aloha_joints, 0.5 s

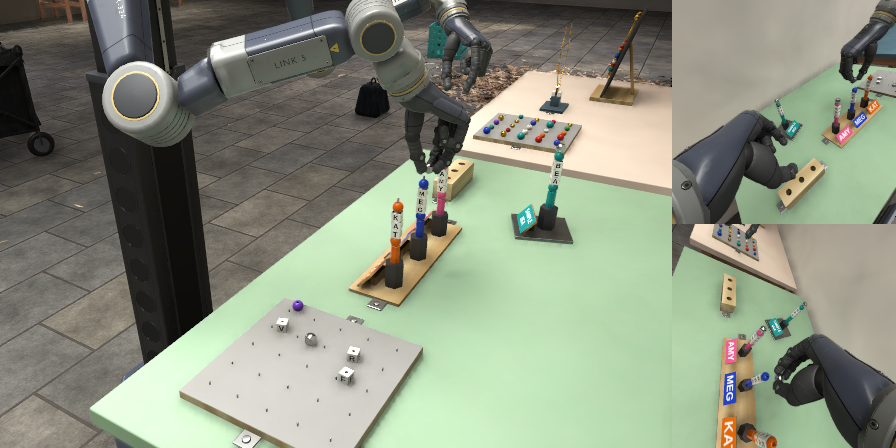R joints 23 41 -54 81 48 -71 -25, 532 -28 166, 0 0 -100, 54 84 0, 7, tips 15 34 124, 23 57 125, 6 56 126, -10 42 59, -21 41 54. L joints 68 24 -35 95 62 -92 -31, 451 302 204, 1 -41 -91, -93 33 -15, 18, tips 15 -23 124, 15 -71 126, 6 -43 74, -10 -40 66, -21 -39 59. Torso joints 704. Base. Camera 824 -792 487, -45 76 -47, 86 51 0
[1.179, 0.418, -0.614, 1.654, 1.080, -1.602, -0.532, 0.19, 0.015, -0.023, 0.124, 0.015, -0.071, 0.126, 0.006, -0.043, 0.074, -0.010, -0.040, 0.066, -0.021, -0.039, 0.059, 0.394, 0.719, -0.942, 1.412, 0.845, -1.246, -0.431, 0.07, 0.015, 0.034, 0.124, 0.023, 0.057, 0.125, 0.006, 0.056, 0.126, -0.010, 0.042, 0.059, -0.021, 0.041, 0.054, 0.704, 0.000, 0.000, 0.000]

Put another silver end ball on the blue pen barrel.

[1.179, 0.418, -0.614, 1.654, 1.081, -1.602, -0.532, 0.19, 0.015, -0.023, 0.124, 0.015, -0.070, 0.125, 0.006, -0.043, 0.074, -0.010, -0.040, 0.066, -0.021, -0.039, 0.060, 0.382, 0.721, -0.942, 1.400, 0.851, -1.240, -0.440, 0.00, 0.016, 0.040, 0.123, 0.023, 0.054, 0.124, 0.006, 0.052, 0.124, -0.010, 0.042, 0.059, -0.021, 0.040, 0.054, 0.704, 0.000, 0.000, 0.000]
